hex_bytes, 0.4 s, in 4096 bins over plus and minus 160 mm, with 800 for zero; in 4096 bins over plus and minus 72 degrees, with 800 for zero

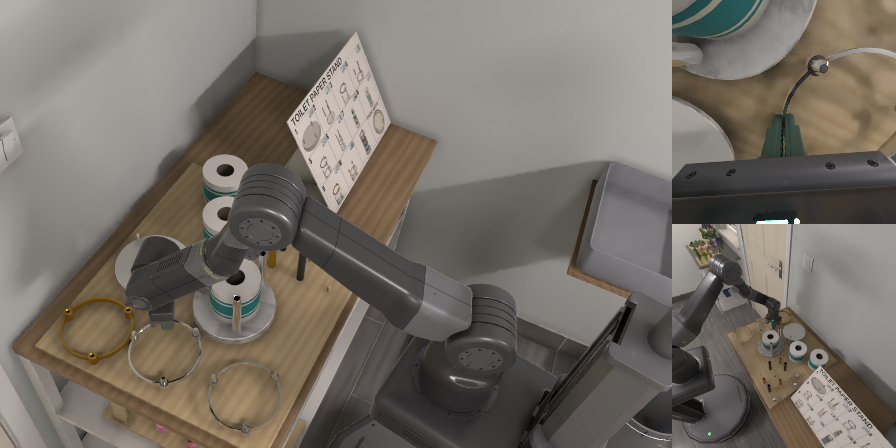R -219 1281 762, 0 100 0, 13 0 -99, 2. Base. Camera 2066, 9 76 64, 99 -11 0

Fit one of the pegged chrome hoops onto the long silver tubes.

81A7EC45A800800800FFF800800800
